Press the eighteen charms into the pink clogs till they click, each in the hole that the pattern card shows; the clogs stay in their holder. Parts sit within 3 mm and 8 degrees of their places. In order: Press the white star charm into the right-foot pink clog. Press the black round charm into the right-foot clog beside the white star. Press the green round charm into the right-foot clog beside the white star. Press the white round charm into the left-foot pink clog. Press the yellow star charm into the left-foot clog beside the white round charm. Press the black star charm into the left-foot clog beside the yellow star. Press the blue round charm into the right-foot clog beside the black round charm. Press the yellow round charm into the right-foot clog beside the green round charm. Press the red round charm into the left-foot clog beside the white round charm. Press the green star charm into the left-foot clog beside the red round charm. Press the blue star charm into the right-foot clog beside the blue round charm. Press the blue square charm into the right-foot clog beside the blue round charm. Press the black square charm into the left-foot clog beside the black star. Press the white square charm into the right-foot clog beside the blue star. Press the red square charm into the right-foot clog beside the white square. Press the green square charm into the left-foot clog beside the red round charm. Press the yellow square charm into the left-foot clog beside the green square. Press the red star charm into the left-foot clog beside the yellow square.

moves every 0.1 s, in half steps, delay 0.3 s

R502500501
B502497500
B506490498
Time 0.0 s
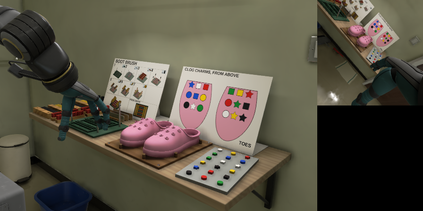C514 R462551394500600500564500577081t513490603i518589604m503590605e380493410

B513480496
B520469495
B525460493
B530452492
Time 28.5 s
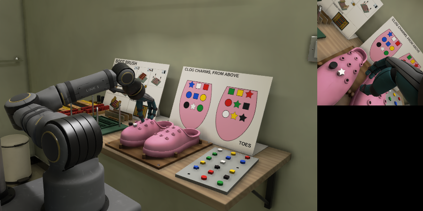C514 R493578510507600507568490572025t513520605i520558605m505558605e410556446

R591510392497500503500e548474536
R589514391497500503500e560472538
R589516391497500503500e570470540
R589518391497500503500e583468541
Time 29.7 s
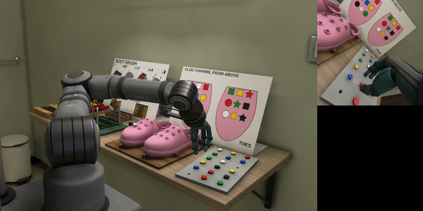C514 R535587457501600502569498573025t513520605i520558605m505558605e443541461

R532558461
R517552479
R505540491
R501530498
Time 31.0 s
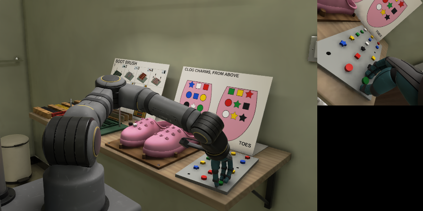C514 R547603442500600500569500572023t513521605i520556605m505556605e466544462

Ri500496500m500495500
Rt500501500i500495500m500499500
Rt500504499i500499500m500498499
Rt501509498i499498499m500497498
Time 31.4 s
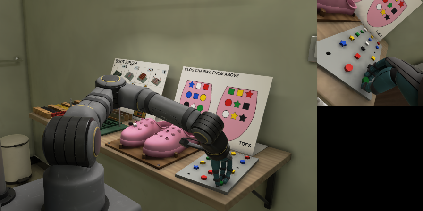C514 R547603442500600500569500572013t513526605i520552605m505551606e466544462

Rt501510497m500496498
Rt501511497i499496498m500495498
Rt501510497i500496499
hold
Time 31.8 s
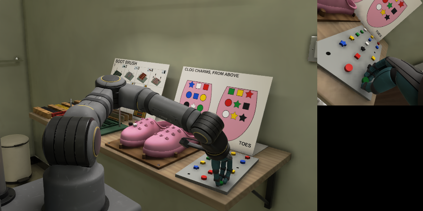C514 R547603442500600500569500572012t512526605i520551605m505550605e466544462

hold
R502496501
R501486503
R494474510e485496501
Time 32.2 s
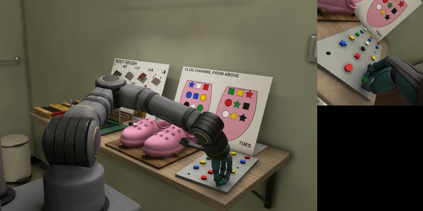C514 R547603442500600500569500572011t513527605i520551605m505550605e466544462

R482464523e464494503
R464458544e437492503
R444452566e408490501
R427448583e386494494
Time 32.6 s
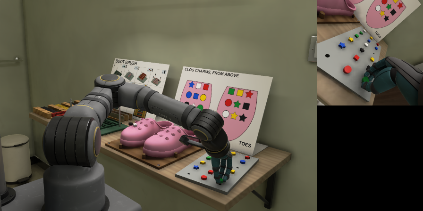C514 R547601443500600500569500572011t513527604i520551605m505550605e465543462

R419448593e377500486
R416452596e378504478
R415454598e387510471
R415456598e395512466
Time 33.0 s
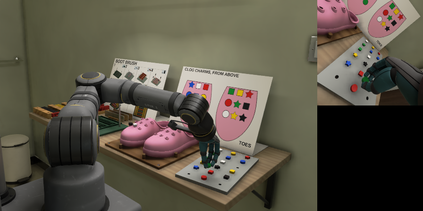C514 R538593453500600500569500572011t513527604i520551605m505550605e452542462

R417458599e407516464
R416460600e418516462
R416462600e426520463
R414464600e438522465
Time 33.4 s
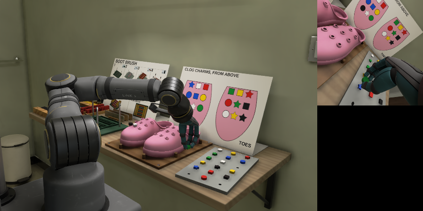C514 R524586470500600500569500572011t513527604i520551605m505550605e432543458

R414468600e451522470
R413470602e461520474
R413474602e468514477
R412478601e477516482
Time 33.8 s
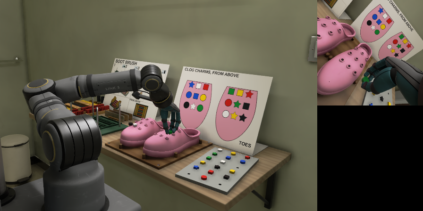C514 R510579486501600500569500572011t513527604i520551605m505550605e419547452

R411484603e484512487
R421496594i499495499e487516490
R437512574e491518495
R460526549e496518499
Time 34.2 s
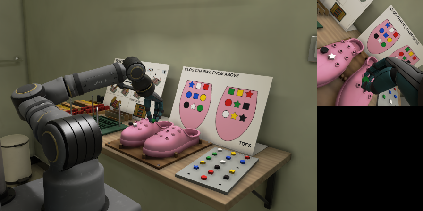C514 R495575503500600499569500572011t513527604i520551605m505550605e413550448

R480532524e496520499
R492528510
R499518502
hold
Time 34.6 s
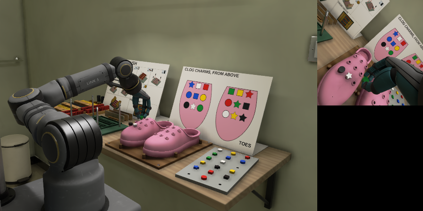C514 R485577516500600499569500572011t513527604i520551606m505550605e412553447

hold
hold
hold
hold
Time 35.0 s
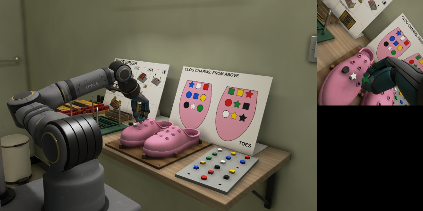C514 R484580516500600500569500572011t513527604i520551606m505550605e411555447

R503514499
R503526497
R503532497
R503528499
R503520499
R503514499
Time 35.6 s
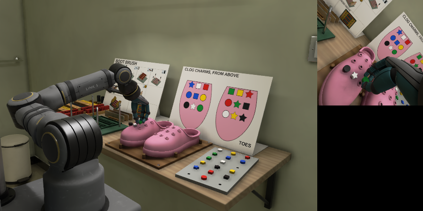C514 R485583516500600500569500572011t513527604i520551606m505550605e411555447

R503508499
hold
hold
Rt501507498i499496498m500497499
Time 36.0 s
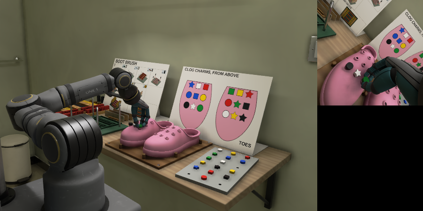C514 R485586516500600500569500572011t513527604i520551606m505550605e410557446

Rt500502500i500499500m500499500
Rt500499500i500501500m500501500
Rt500499500i500502500
Rt500499500i500502500m500502500
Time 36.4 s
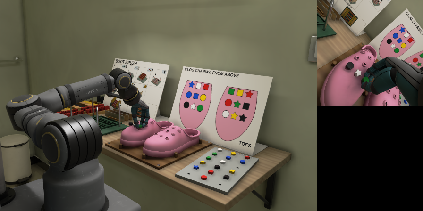C514 R485586516500600500569500572011t513527605i520550605m505549605e410557446

Rt500498500i500503500m500503500
Rt500497500i500503500m500504500
hold
Rt500499500i500502500
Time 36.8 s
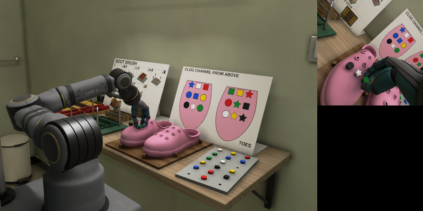C514 R485586516500600500569500572015t513525605i520553606m505551605e410557446

Rt500501500m500501500
R503498499
R503488499
R504478501503500499500
R511478511510498491500e498508499
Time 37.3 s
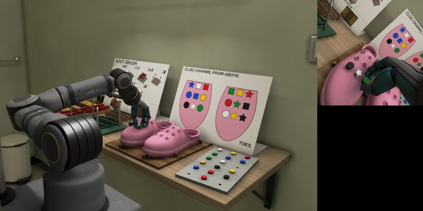C514 R485586516500600500569500572020t512523605i520556606m505555605e410557446

R521486519517498483500i500499500e494522498
R519498518517500485500e496526494
R513508511e497520497
R505512504
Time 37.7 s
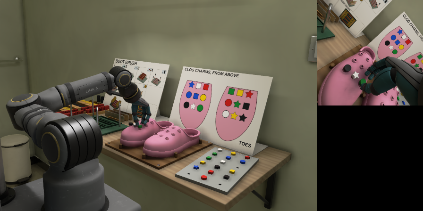C514 R485584517503600503569496572019t512523605i520556606m505555605e410556446

R504518500
R504522500
R504524500
hold
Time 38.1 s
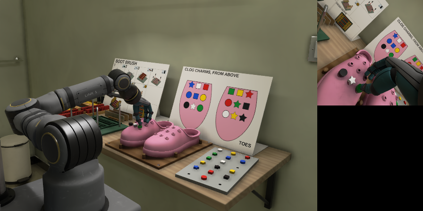C514 R487584519508599509569488572019t512523605i520555606m505555605e410559446

hold
hold
R505510504t500496500i500503500m500503500
R505498504
R506490502t500495500
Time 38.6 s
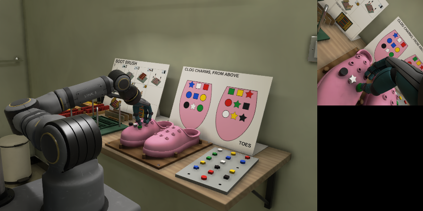C514 R487584519508599509569488572018t513524604i520555606m505555605e410559446

R504480500501500498500
R515468495
R535460492500500500500t500501500e521480519
R572460485497500501500e542472536
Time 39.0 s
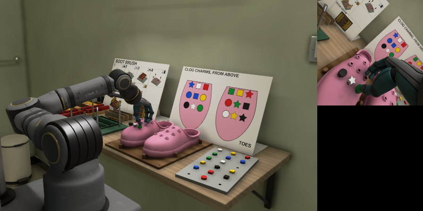C514 R488584519508599508569489572025t513520604i520558606m505558605e410559446

R607464479497500503500e563462548
R632472474496500505500e585456557
R645480470496500505500e597456555
R649488470496500505500e610466553
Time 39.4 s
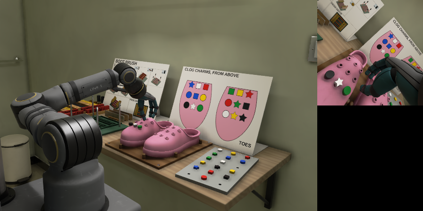C514 R494578518508599508569489572025t513520604i520558606m505558605e413556448

R649498470496500505500
R649508470496500505500
R646518471496500505500
R645532470496500505500e628496519
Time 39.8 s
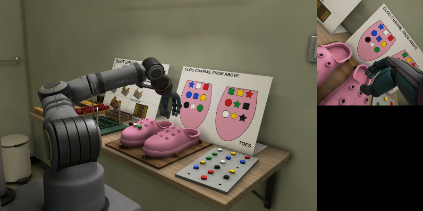C514 R517574513505600505569493572025t513521604i520558606m505558605e428549457

R640546471497500503500e626510512
R629570473497500503500e614528506
R612588477497500503500
R582598482
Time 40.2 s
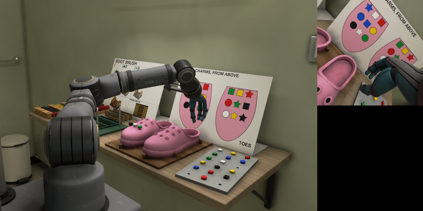C514 R541578508501600502569498572025t513521604i520558606m505558605e448545462

R554596489
R526582493
R512564496e508534501
R503546499e499528502
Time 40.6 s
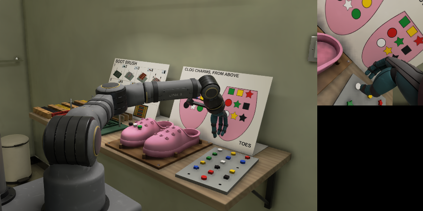C514 R558591504500600500569501572025t513521604i520558606m505558605e466550463

R501534498e497520501
hold
hold
R500502500
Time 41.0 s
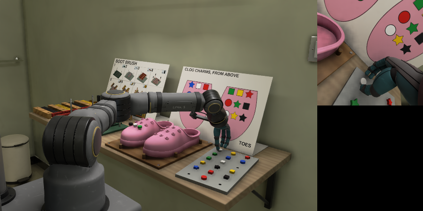C514 R560602504500600500569500572025t513521604i520558606m505558605e469555463

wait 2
Rt500502500i500496500m500497500
Rt500504500i500494500m500495500
R498504499m500495500
Rt500504501i500493500m500495500
Rt500504500i500493500m500495500
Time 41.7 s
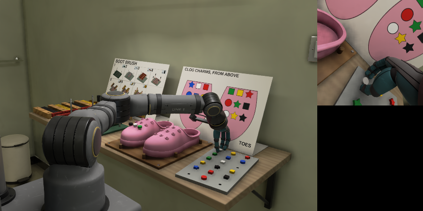C514 R560603504500600500569500572023t513521604i520557606m505557605e469556463

Rt500504500i500493500m500495500
Rt500500499m500494500
Rt500505499i499496499m500499499
Rt501510498i498495498m500498498
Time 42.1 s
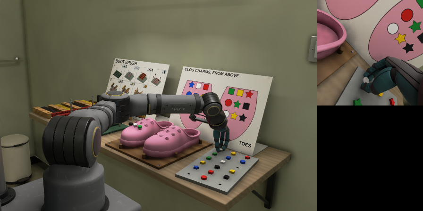C514 R560603504500600500569499572013t513525605i521550606m505551606e469556463

Rt501512497
R501504498i499494498m499496498
hold
hold
